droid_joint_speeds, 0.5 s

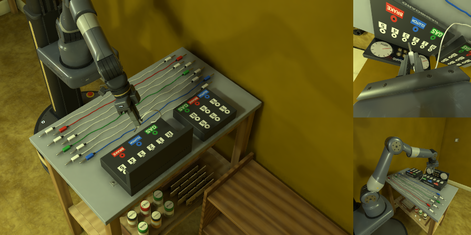R joints 17 40 60 16 57 -64, 670 -134 984, 43 10 -90, -61 76 -21, 13. Torso joints 421. Base. Camera 1470 -730 2144, -47 46 -75, 68 73 2

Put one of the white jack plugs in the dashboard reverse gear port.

[-0.20, -0.01, 0.35, 0.82, -0.72, 0.12, 1.00, 0.000, 0.000, 0.000, 0.000]
